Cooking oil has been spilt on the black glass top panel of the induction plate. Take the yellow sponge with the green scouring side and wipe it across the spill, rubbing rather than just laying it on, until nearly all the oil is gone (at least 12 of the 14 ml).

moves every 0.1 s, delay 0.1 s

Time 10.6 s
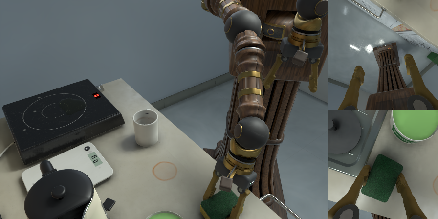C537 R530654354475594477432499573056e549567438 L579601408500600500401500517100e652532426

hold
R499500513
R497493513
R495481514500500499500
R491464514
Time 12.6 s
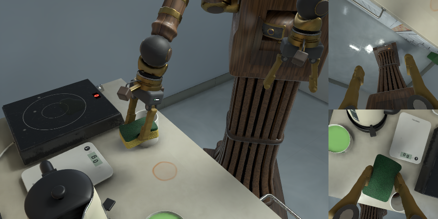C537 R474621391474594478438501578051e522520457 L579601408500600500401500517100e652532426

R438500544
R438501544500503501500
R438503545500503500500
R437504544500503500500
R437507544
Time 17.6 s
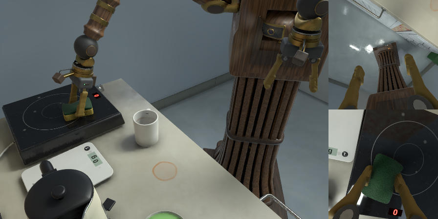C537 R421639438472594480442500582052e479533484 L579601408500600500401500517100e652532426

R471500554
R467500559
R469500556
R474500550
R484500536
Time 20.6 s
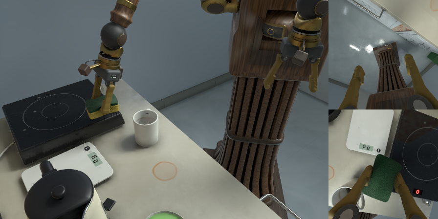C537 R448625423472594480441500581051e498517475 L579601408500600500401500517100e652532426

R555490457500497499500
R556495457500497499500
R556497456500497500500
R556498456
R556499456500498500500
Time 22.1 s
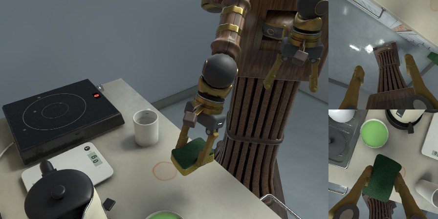C537 R513625368474594478434499575051e546530447 L579601408500600500401500517100e652532426

R540546472499498499500
R533552478
R525554486500499500500
R517549494500499500500
R511539501
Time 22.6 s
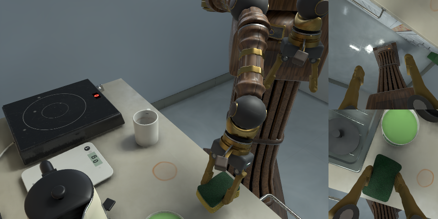C537 R528645357475594478432499574051e551552439 L579601408500600500401500517100e652532426

R506527504500500500500
R504517505
hold
R500504508
R500501509
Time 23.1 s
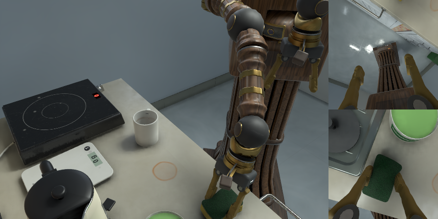C537 R530654355475594478432499573052e551565438 L579601408500600500401500517100e652532426

hold
hold
hold
hold
hold
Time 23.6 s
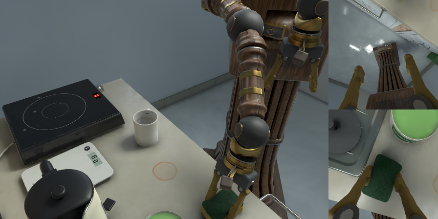C537 R530654354475594477432499573051e551566438 L579601408500600500401500517100e652532426

R498501512
R498502513
hold
hold
hold
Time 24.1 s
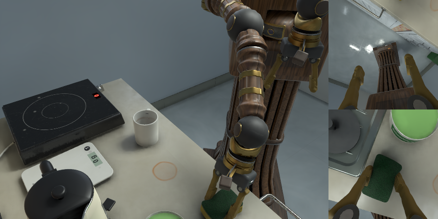C537 R530654354475594477432500573051e551566438 L579601408500600500401500517100e652532426

hold
R499502512501500500540
R499502512501500500540
R499502512501500500540
R499501512501500500533
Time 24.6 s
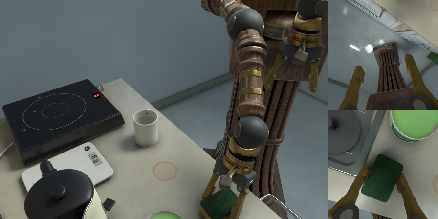C537 R530655355475594477432499573077e551566438 L579601408500600500401500517100e652532426

hold
hold
R500497511
R501490511
R503479510
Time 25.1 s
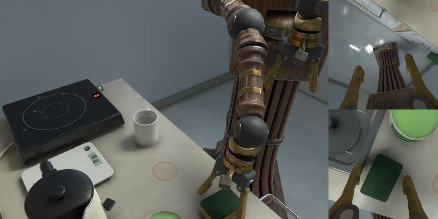C537 R530654355475594477432499573100e551565438 L579601408500600500401500517100e652532426

R505467511500500500500
R506457512
R508449515
R510446516
R511446517e496474506
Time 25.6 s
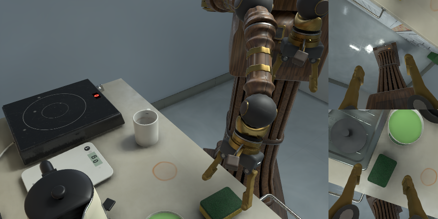C537 R532639356475594476431500573100e554552440 L579601408500600500401500517100e652532426

R511452516e490479505
R509458513e488486503
R507470509
R505482506
hold
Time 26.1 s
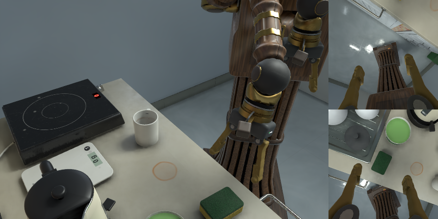C537 R536622361475594477432499573100e555536445 L579601408500600500401500517100e652532426

hold
hold
hold
hold
R501499502
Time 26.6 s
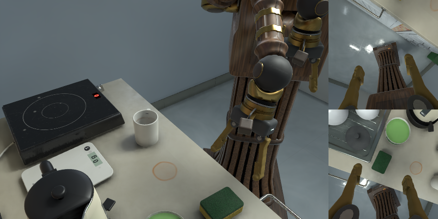C537 R536621361475594477432499573100e555534446 L579601408500600500401500517100e652532426

R501498502
hold
hold
R501499503
hold
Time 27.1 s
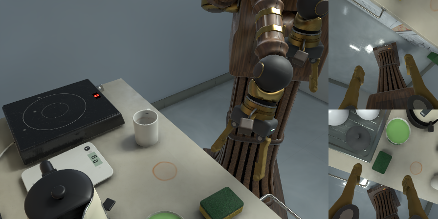C537 R536621360475594477432499573100e555535446 L579601408500600500401500517100e652532426

hold
hold
hold
hold
hold
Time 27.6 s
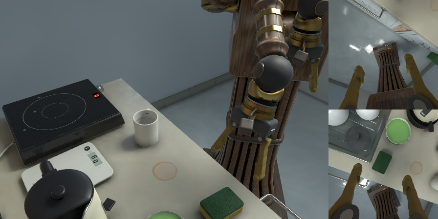C537 R536621360475594477432499573100e555535445 L579601408500600500401500517100e652532426

hold
hold
hold
hold
hold
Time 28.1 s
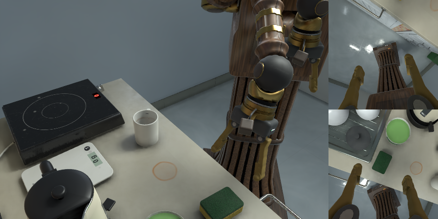C537 R536621360475594477432499573100e555535445 L579601408500600500401500517100e652532426

hold
hold
hold
hold
hold
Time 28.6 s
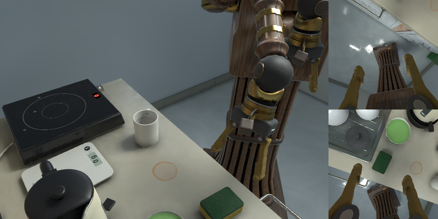C537 R536621360475594477432499573100e555535445 L579601408500600500401500517100e652532426

done
